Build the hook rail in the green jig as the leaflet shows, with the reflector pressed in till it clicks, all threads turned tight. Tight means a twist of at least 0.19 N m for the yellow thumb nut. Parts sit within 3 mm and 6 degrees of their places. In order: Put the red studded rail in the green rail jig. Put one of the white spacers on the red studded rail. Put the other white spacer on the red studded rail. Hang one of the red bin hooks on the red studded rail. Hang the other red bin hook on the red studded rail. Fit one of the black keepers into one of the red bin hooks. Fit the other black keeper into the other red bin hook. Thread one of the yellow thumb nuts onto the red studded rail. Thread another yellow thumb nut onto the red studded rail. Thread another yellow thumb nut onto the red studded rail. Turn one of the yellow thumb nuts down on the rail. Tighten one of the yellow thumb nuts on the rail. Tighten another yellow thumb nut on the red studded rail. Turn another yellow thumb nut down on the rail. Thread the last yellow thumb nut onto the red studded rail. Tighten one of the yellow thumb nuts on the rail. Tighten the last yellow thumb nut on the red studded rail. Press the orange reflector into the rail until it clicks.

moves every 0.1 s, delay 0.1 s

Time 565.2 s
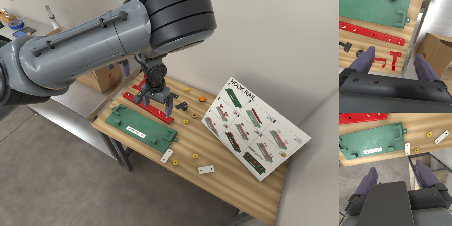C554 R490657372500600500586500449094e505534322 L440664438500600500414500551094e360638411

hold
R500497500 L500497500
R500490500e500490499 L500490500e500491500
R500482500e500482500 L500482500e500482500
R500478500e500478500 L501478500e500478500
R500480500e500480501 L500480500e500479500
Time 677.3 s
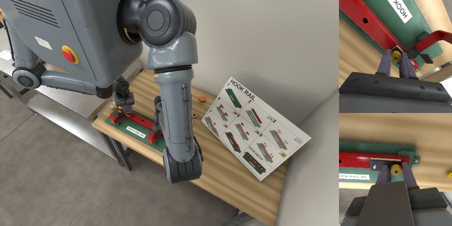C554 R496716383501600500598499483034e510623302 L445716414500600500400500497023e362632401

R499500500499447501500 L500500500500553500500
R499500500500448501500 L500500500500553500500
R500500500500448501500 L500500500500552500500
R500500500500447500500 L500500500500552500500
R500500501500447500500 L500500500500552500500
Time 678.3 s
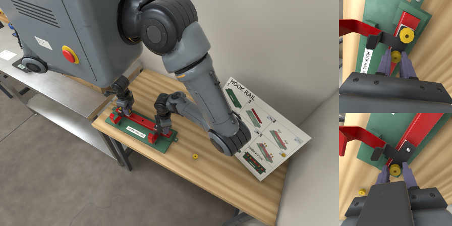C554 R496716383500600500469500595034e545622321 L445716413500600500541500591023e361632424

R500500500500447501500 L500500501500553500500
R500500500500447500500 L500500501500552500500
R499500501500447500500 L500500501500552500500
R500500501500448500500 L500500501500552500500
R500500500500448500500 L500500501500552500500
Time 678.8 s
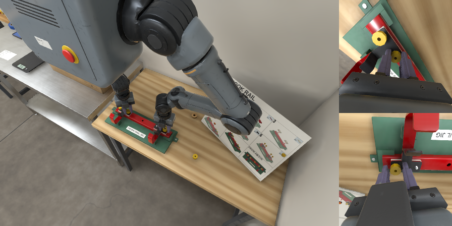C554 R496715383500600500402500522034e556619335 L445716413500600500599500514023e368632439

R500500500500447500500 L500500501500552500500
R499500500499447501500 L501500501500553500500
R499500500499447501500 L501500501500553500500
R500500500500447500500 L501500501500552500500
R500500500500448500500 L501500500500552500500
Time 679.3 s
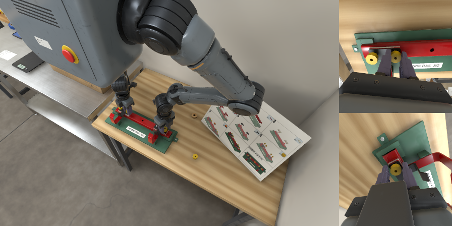C554 R496716383500600500431500428034e562615350 L445716413500600500564500423023e380628456

R500500501500453500500 L501500500500552500500
R501500500500461500500 L501500500500552500500
R500500500499477500500e501498509 L501500500500552500500
L501500500500553500500
R500500499500499500500 L501500500500553500500e528487515
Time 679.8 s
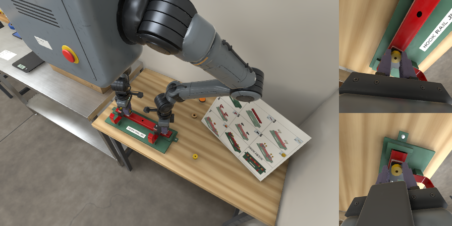C554 R496716383500600500492500400034e565612361 L445716414500600500470500405023e395621468

L501500500500552500500
R500500500 L501500500500552500500
L500500500500551500500
L500500500500546500500
L500500500500539500500
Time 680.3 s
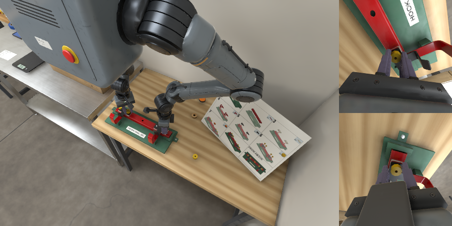C554 R496716383500600500492500400034e565612361 L445716414500600500404500473023e412613475

L500500500500523500500
hold
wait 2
R500500500500500500466 L500500500500500500511
hold
hold
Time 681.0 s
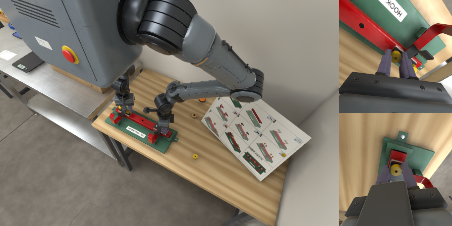C554 R496716383500600500492500400034e565612361 L445716414500600500400500501023e419609476

hold
hold
hold
L500500500500491500500
L500500500500475500500
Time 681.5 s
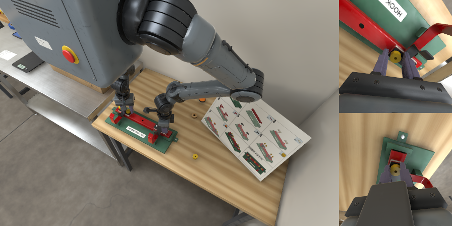C554 R496716383500600500492500400023e565612361 L445716414500600500400500501034e419609476

R500500501500509500500 L500500501500461500500
R500500501500526500500 L500500500500453500500e468517492
R499500500500540500500 L500500500500449500500
R499500500500548500500 L499500500500448500500
R499500500500552500500 L500500500500449500500
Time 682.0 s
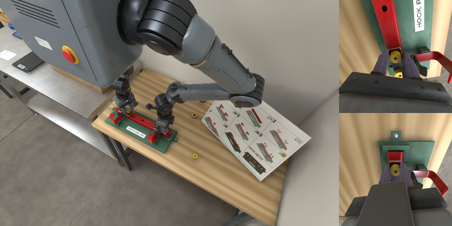C554 R496716383500600500457500410023e564614355 L445716413500600500426500433034e405616473

R499500500500553500500 L500500500500448500500
R499500500500553500500 L500500500501448500500
R499500500500553500500 L500500500501449500500
R500500500500553500500 L500500500500449500500
R500500500500553500500 L500500500500448500500
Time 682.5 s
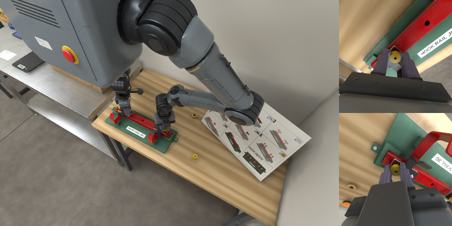C554 R496716383500600500400500499023e558618339 L445716414500600500526500404034e387625462

R500500500500553500500 L500501500500448500500e474511473
R500500500500553500500 L500501500500448500500
R500500500500553500500 L500500500501449500500
R500500500500553500500 L501499499501449500500
R500500500500553500500e477505473 L500500499500449500500
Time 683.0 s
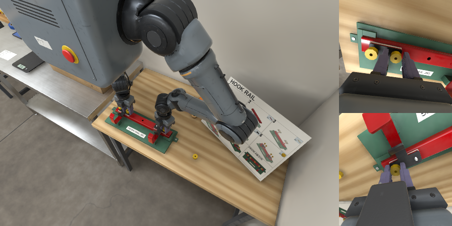C554 R496716383500600500440500580023e551620328 L445716414500600500592500462034e376630450

R500500500500553500500 L500500500500448500500
R500500500500553500500 L501500501501448500500
R500500500500553500500 L501500500501449500500
R500500500500553500500 L501499500501449500500
R500500500500553500500 L501499500501448499500
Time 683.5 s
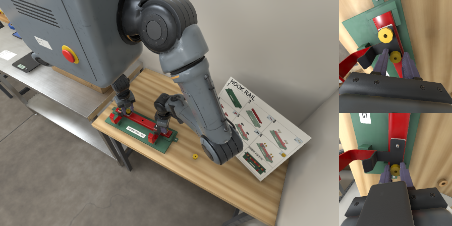C554 R496716383500600500537500593023e537623314 L445716414499600499582501557034e365632433

R500500500500553500500 L501500500501449499500
R500500500500553500500 L500500500500449500500
R500500500500552500500 L501499499500449500500
R499500500500552500500 L501500499501449500500
R499500500500553500500 L501500501501449500500
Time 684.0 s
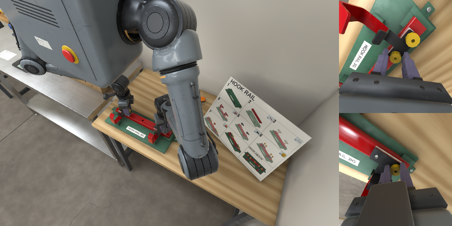C554 R496716383500600500599500516023e519623304 L445716413500600499495501600034e360632420

R499500500500553500500 L500500500500449500500
R499500500500553500500 L500500499500448500500
R499500501500553500500 L500500500501448500500
R499500501500553500500 L501500501501449500500
R499500501500553500500 L501500500501449500500
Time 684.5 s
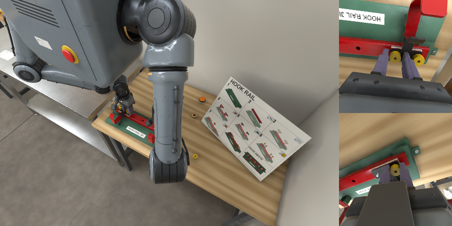C554 R497716383500600500564500423023e498623301 L445716414500600499413500549034e360632409

R499500501500553500500 L501500499501449500500
R499500501500553500500 L500500500501449500500
R499500501500549500500 L500500500500449500500
R499500501500544500500 L500500500500449500500e515499472
R499500501500531500500 L500500499500449500500
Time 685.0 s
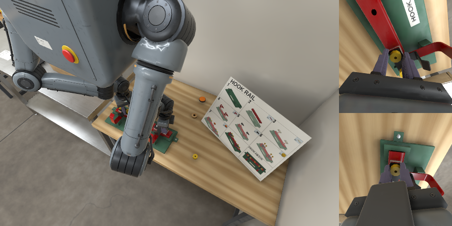C554 R497716383500600500469500405023e473622308 L445716414500600500412500453034e365632394

R499500501500514500500 L500500500501449500500
L501500499500452501500e524494469
L501500500500457501500
L500500500501469501500
L499500499501487500500
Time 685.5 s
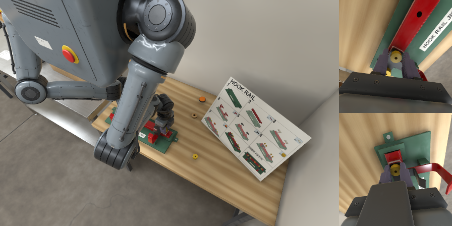C554 R496716383500600500442500418023e465620312 L445716414500600499487499401034e377629376

hold
L500500500500500500500
hold
R499500501500500500511 L500500500500500500466
hold
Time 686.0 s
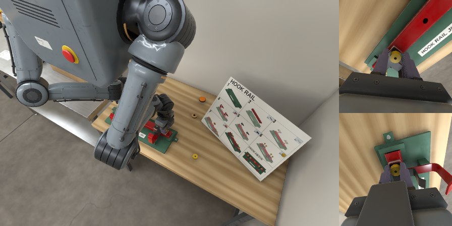C554 R496716383500600500443500418023e465620312 L445716413500600500499500400034e379628373

hold
hold
hold
hold
R500500501500490500500
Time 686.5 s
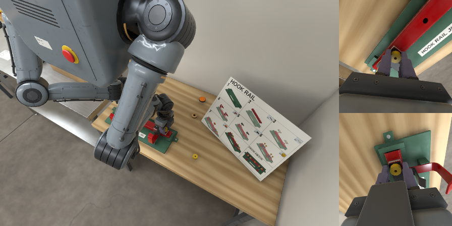C554 R496716383500600500443500418034e465620312 L445716414500600500499500400023e379628373

R500500501500474500500
R500500500500461500500e538506482 L500500500500509500500
R500500500500453501500 L500500500500524500500
R500500500500449501500 L500500500500537500500e478508529
R500499501500448500500 L500500501500545500500
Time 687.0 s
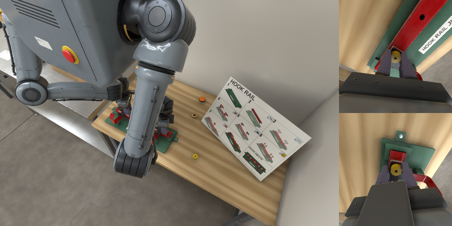C554 R496716383500600500494500400034e480623305 L445716413500600500482500402023e376629377

R500499501500448500500 L500500501500548500500
R500500500500449501500 L500500501500549500500
R499500500500449501500 L500500501500549500500
R500500501500448501500 L500500501500549500500
R500500501500449501500 L500500501500549500500
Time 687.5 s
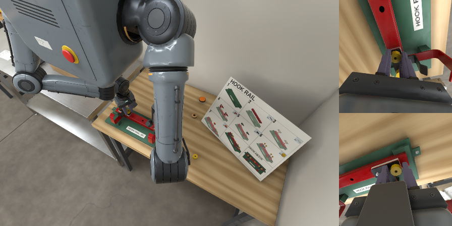C554 R496716383500600500582500442034e503623301 L445716413500600500411500454023e365632395

R499500501500449501500 L500500501500550500500
R500500500500449500500 L500500501500550500500
R500500500500448500500 L500500501500549500500
R500500501500448501500 L500500501500546500500
R499500501500449501500 L500500501500542500500
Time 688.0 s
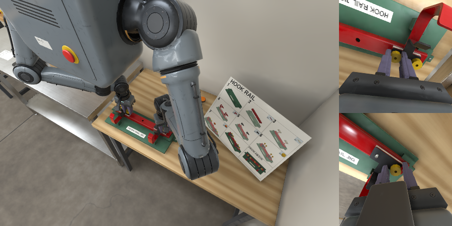C554 R496716383501600500592499539034e523623305 L445716413500600500411500546023e360632408

R500500500500449500500 L500500500500530500500
R500500500500449500500 L500500500500514500500
R499500500499449501500
R499500500499448501500
R500501500500448500500
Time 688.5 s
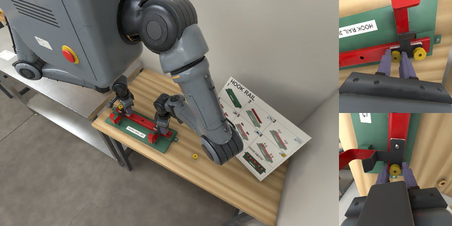C554 R496716383500600500517500599034e540623316 L445716414500600500439500580023e359632413

R500501500500449500500
R500500500500449501500
R500500500500448501500
R500500499500448500500
R499500500500449500500
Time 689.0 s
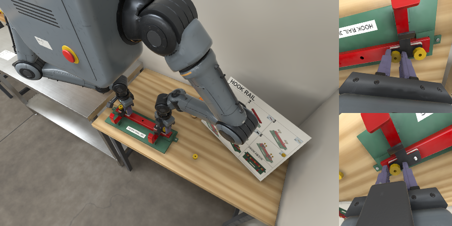C554 R496716383500600500425500566034e553620330 L445716414500600500439500580023e359632413

R500500500499449500500
R500500500499448500500
R500500500500448500500
R500500500500448501500
R500500500500451501500
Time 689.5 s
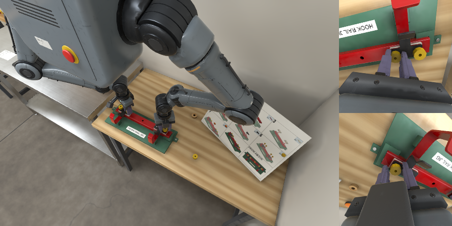C554 R496716383500600500404500472034e560617344 L445716414500600500440500580023e359632413

R500500501500457500500
R500500500500470500500
R500500500500486500500
hold
hold
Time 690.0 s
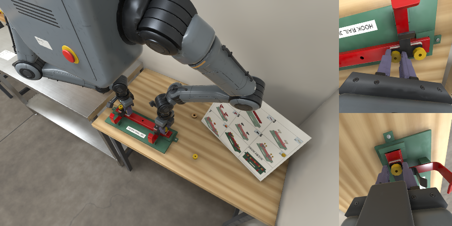C554 R496716383500600500442500419034e564614354 L445716414500600500440500580023e359632413

hold
R500500500500500500466
hold
hold
hold
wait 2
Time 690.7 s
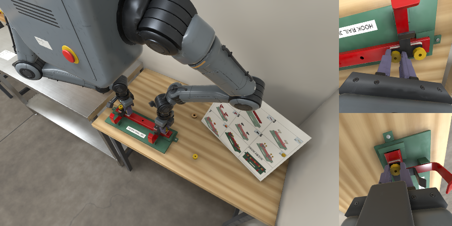C554 R496716383500600500442500419024e563614354 L445716414500600500439500580023e359632413

hold
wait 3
R500500501500509500500
R500500501500526500500
R500500500500539500500
R500500500500547500500
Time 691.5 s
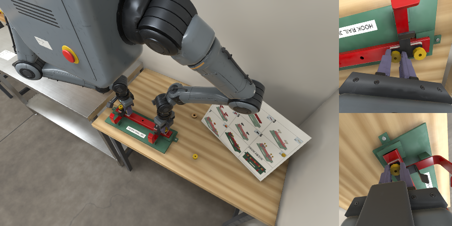C554 R496716383500600500422500437023e563615351 L445716414500600500439500580023e359632413

R500500500500551500500
R500500500500552500500
R499500500500552500500
R499500500500552500500e485507473
R499500500500552500500
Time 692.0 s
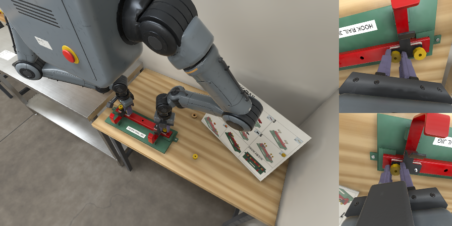C554 R496716383500600500405500530023e557618338 L445716414500600500439500580023e359632413

R499500500500552500500
R499500500500552500500
R499500500500552500500
R499500500500552500500
R499500500500552500500
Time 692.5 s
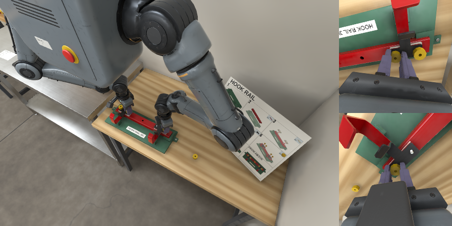C554 R497716383500600500474500597023e548621324 L445716414500600500439500580023e359632413

R499500501500552500500
R499500501500552500500
R498500501500552500500
R498500501500552500500
R499500501500552500500
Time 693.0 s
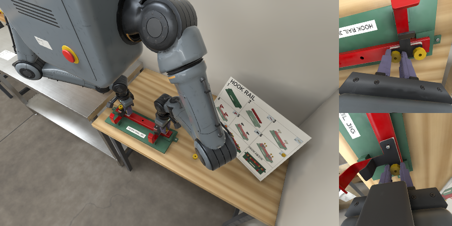C554 R497716383500600500575500566023e530623309 L445716414500600500439500580023e359632413

R499500501500552500500
R499500501500552500500 L500500500500509500500
R499500501500552500500 L500500500500524500500
R499500501500552500500 L500500500500534500500e500500517
R499500501500552500500 L500500500500539500500
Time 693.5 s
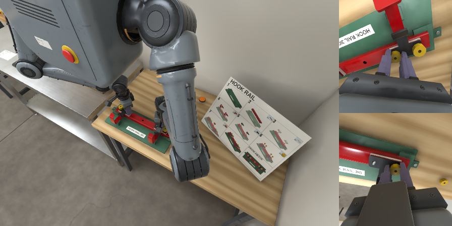C554 R496716383500600500598500481023e515623303 L445716414500600500460500591023e359632415

R499500501500552500500 L500500500500540500500
R499500501500551500500 L500500500500538500500
R499500501500551500500 L500500500500534500500
R500500501500552500500 L500500500500528500500
R500500502500552500500 L500500500500522500500
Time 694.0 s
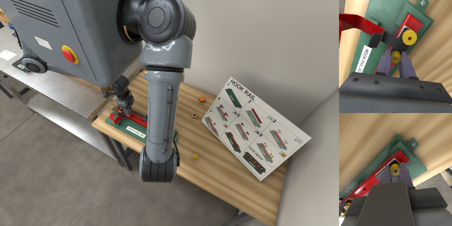C554 R496716383500600500536500407023e494623301 L445716414500600500525500597024e361632424

R500500502500552500500 L501500500500515500500
R500500501500549500500 L501500500500509500500
R500500501500543500500
R500500501500530500500
R500500501500514500500
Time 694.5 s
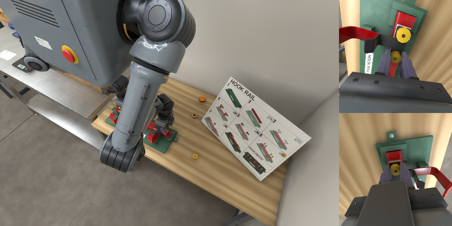C554 R496716383500600500449500414023e469621310 L445716414500600500543500590025e362632426

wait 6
R500500502
hold
hold
R500500500
hold
hold
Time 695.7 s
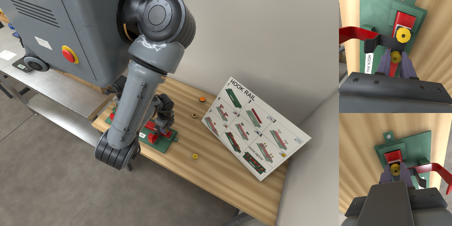C554 R496716383500600500443500418023e465621312 L445716414500600500543500590025e362632427

hold
R500500500500500500511 L500500500500501500511
hold
hold
hold
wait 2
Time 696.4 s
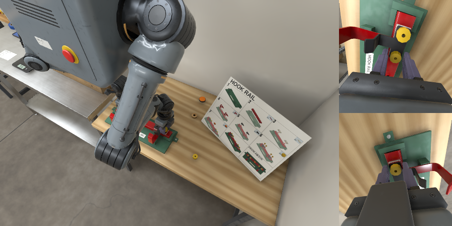C554 R496716383500600500443500418034e465621312 L445716414500600500544500590036e362632427

R500500500500494500500
R500500501500478500500
R500500501500463500500
R501500501500454500500
R500500500500449500500 L500497500500499500500
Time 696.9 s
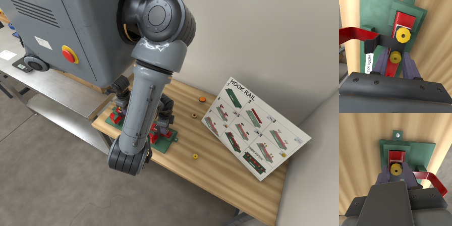C554 R496716383500600500480500402034e474622308 L445716414500600500544500590036e362632427

R500500500500448500500 L500489500
R500500500500448501500 L498483500500496500500
R499500501500448501500 L495485502500489500500
R499499500500449501500e539500498 L493490504500485500500
R500499500501449501500 L493492504500483500500
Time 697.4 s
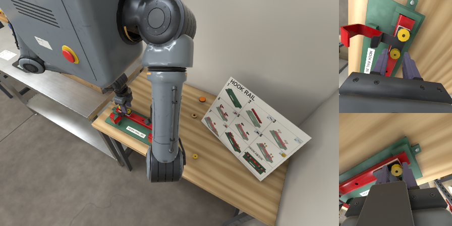C554 R496716383500600499573499432034e498624302 L443710414500600500533500594036e359631422

R500500501501448501500 L494493504500482500500
R499500501500448500500 L492495504500482500500
R500500501500449500500 L492495504500482500500
R500500500500449501500 L493495504500482500500
R499500500500448501500 L493495504500482500500
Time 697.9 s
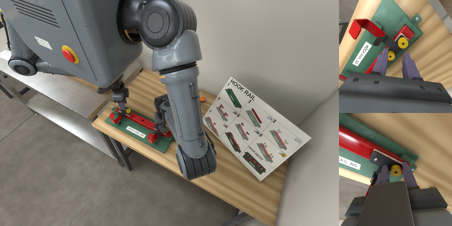C554 R496716383500600500597500525034e519623304 L440706417500600500499500600036e353629416

R500500500500448500500 L492496504500482500500
R500500500500449500500 L493497505500482500500
R500500500500449500500 L493497505500482500500
R500500500499448500500 L493498504500482500500
R500500500499448500500 L494500503500484500500
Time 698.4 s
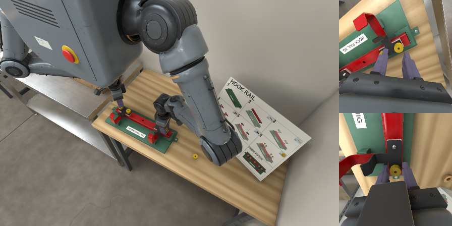C554 R496716383501600500529499596034e538623314 L435704419500600500464501593036e349626410

R499501501500449501500 L495502503500487500500
R500501500500449501500 L497504502501492500500
R501500500500448500500 L498505501501496500500
R500500500500448500500
R500500500499448500500
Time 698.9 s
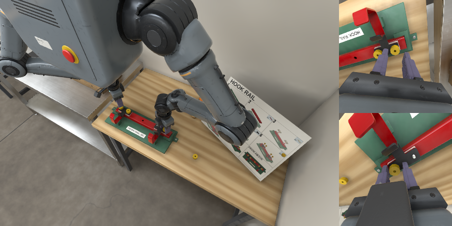C554 R496716383500600501434500575034e551620328 L433706420500600500448500585036e347625410

R500500500499448500500e512496522
R499500500500448501500
R499500499500448501500
R500500500500448500500
R500500501500448500500
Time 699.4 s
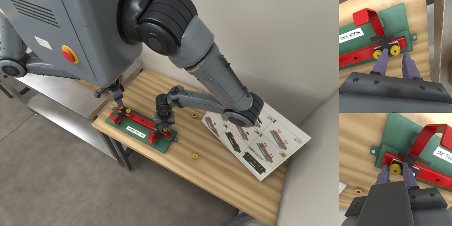C554 R496716383500600500401500484034e559617341 L433706420500600500448500586036e347624410

R500500500500451500500
R500500500500456500500
R500500500499466500500
R500500500499483500500
hold
